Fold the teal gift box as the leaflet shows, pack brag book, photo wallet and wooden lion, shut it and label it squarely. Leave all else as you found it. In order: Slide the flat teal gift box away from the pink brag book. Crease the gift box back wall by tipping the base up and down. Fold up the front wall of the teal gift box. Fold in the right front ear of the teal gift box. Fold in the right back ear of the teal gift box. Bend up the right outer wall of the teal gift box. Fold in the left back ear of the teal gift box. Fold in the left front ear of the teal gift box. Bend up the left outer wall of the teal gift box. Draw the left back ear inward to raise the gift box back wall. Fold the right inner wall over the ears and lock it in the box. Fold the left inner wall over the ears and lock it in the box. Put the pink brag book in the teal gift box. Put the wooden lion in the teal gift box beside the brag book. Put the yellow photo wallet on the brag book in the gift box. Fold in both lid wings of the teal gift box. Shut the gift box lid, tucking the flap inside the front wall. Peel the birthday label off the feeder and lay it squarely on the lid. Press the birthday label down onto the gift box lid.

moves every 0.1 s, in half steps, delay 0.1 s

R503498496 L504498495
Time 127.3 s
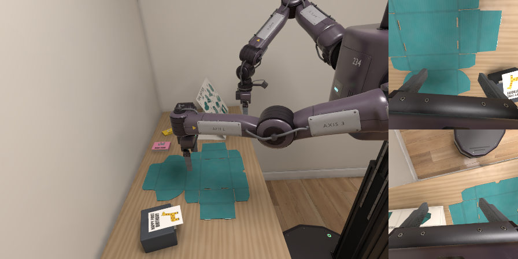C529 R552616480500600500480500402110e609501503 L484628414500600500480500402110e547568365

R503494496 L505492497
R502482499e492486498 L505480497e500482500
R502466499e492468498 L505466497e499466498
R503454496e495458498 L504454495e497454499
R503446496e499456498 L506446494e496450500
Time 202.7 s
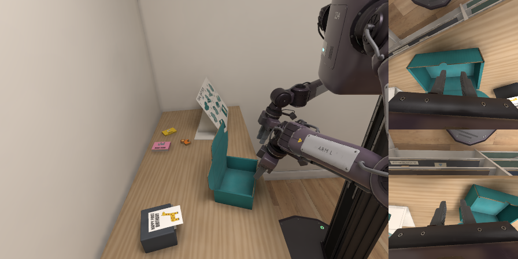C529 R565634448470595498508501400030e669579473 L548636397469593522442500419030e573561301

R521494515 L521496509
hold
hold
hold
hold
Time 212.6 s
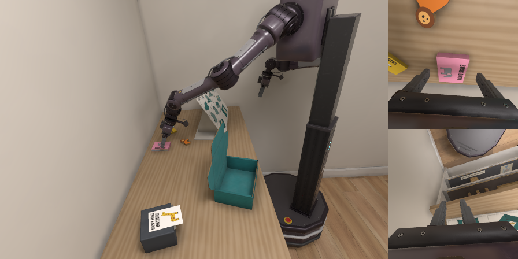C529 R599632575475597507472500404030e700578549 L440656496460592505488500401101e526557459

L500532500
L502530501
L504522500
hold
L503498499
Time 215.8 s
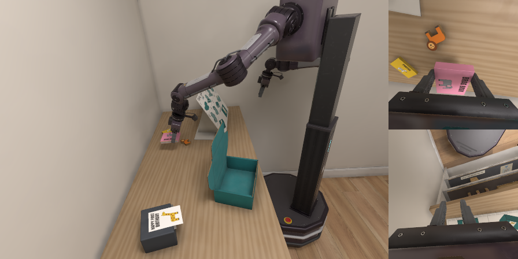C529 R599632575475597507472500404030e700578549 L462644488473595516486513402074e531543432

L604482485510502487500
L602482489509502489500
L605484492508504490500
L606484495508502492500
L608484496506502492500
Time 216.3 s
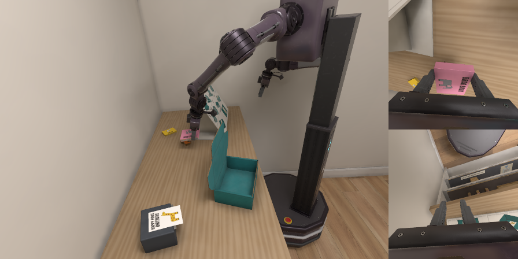C529 R599632575475597507472500404030e700578549 L491639485483595524486522403074e532520423

L606484497505502493500
L604484496504502495500
L604484494504502495500
L604484490504502495500
L604484485503502497500
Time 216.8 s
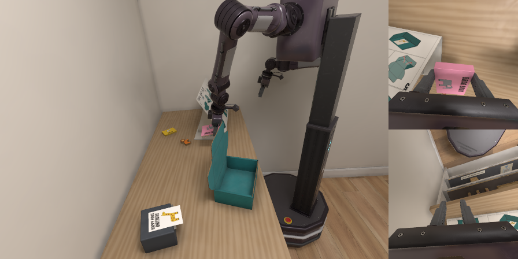C529 R599632575475597507472500404030e700578549 L519635483488595528486526405074e530503427

L600482475503502499500
L598482463503502499500
L589482453503504499500
L579480440501506503500
L568480427500506504500
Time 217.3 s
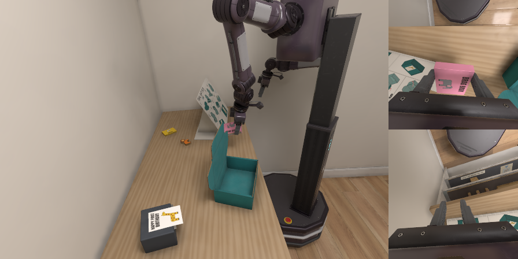C529 R599632575475597507472500404030e700578549 L544630472490595530483528406074e529495430

L554482414500504506500
L537484407499504508500
L522486401496506509500
L510490400496506509500
L499496400495506511500
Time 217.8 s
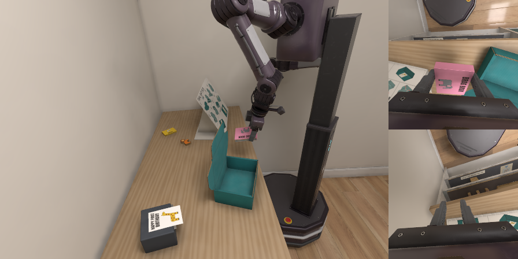C529 R599632575475597507472500404030e700578549 L553626446484594529476525406074e528495431

L488504399493506512500
L478512402492504514500
L468520406492504514500
L461526412489504515500
L452530417489504515500
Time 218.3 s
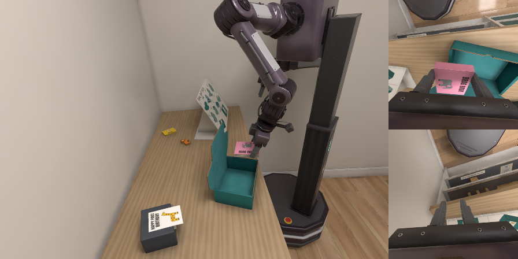C529 R599632575475597507472500404030e700578549 L545631419474594523469514406074e530503426

L446532421489504515500
L444536427489504515500
L441540429487504516500
L453530448490502513500
L479512478
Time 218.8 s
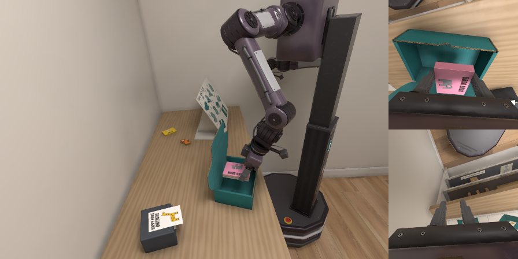C529 R599632575475597507472500404030e700578548 L530641399462591516464501407074e534514421

hold
L503496503
hold
hold
hold
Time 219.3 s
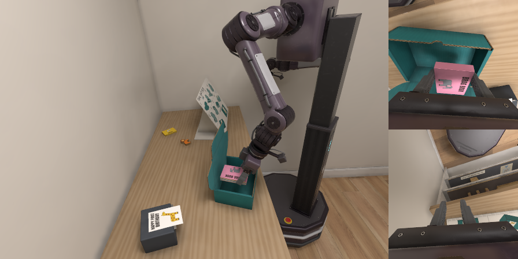C529 R599632575475597507472500404030e700578548 L530641399462591515464500407074e535514421

L500500500
hold
hold
hold
L497534501
L492572503
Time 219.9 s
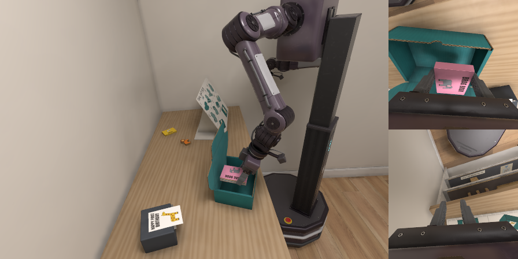C529 R599632575475597507472500404030e700578548 L529642399462591515464500407074e535517420

L495586502
L497580501
L499558502
L501532503498500499510
L502512501498500499509
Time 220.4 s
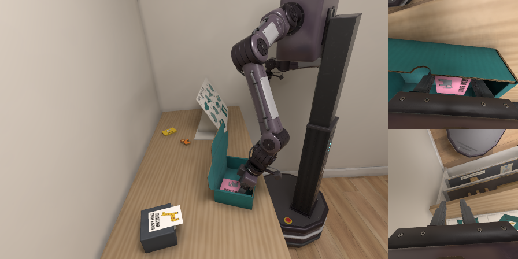C529 R599632575475597507472500404030e700578548 L528662399462591515464501407074e542531417

hold
L502502501500500500500
hold
hold
L502498501
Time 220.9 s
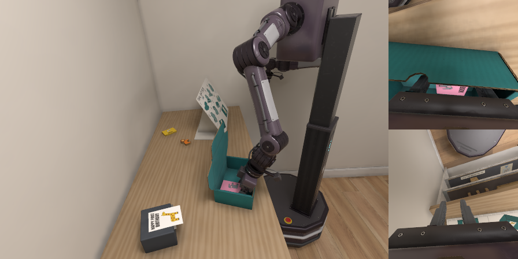C529 R599632575475597507472500404030e700578549 L528663399462591515464500407083e542532417

hold
hold
hold
L510458498
L518420494
L525406493
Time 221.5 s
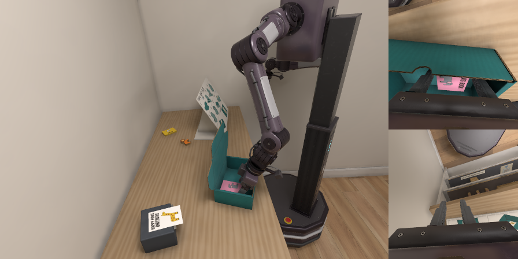C529 R599632575475597508472500404030e700578549 L529655399462591515464500407083e539525418

L529410499498502499488
L524426530492512499500
L520444567486522496500
L518460590485524494500
L521472600486522492500
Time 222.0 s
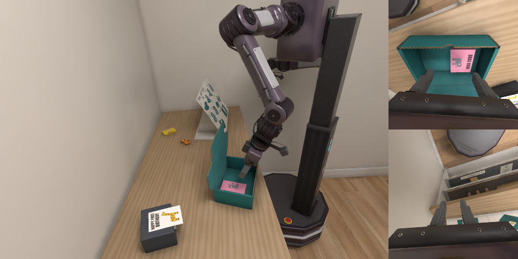C529 R599632575475597507472500404030e700578549 L535637410466593511452493412071e531506424

L522486603488520493500
L520496602492518494500
L521504600495514496500
L522508598495512496500
L519512599495512496500
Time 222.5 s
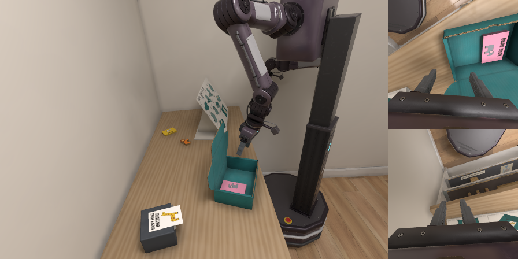C529 R599632575475597507472500404030e700578549 L540636438473596508439489422071e530500428

L516516600497510497500
L511516602497510497500
L501516600497510497500
L487516597499510497500
L472514592500512496500
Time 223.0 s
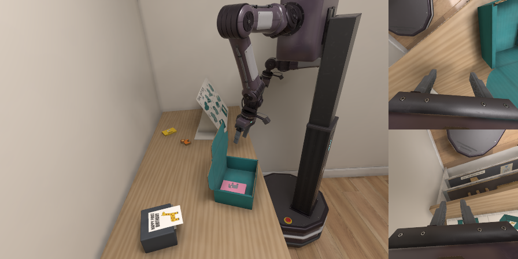C529 R599632575475597507472500404030e700578549 L541641466476597508431489429071e532509423

L452512584500512496500
L434508570501510498500
L420504555503508499500
L413502542503508499500
L408500528503508499500
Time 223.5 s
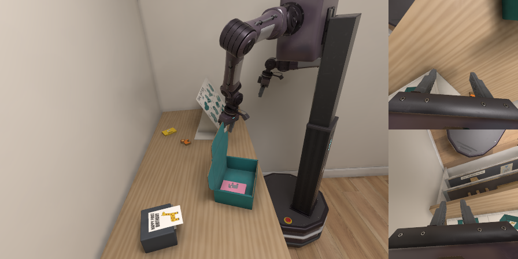C529 R599632575475597507472500404030e700578549 L521643484479597511424491436071e533520423

L405498521504508500500
L402500517506508500500
L403502520506508500500
L405506525508510501500
L407510530510514502500
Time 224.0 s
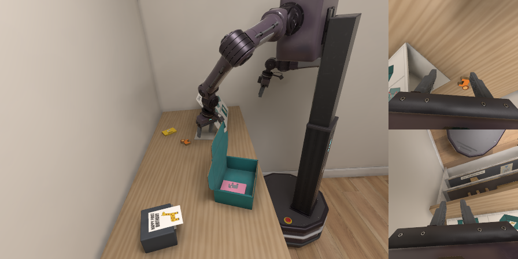C529 R599632575475597507472500404030e700578549 L494645490480596519419495442071e532529425

L409516536510516502500
L413522542512518503500
L421528549514520502500
L430530549516522504500
L459520530509514504500
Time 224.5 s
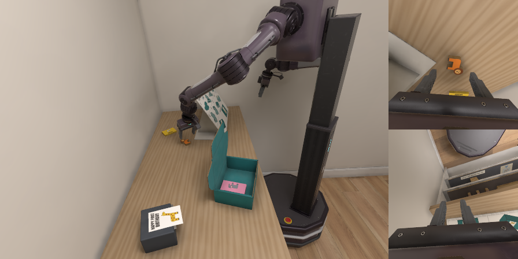C529 R599632575475597507472500404030e700578549 L470652503484593534409500458071e530548437

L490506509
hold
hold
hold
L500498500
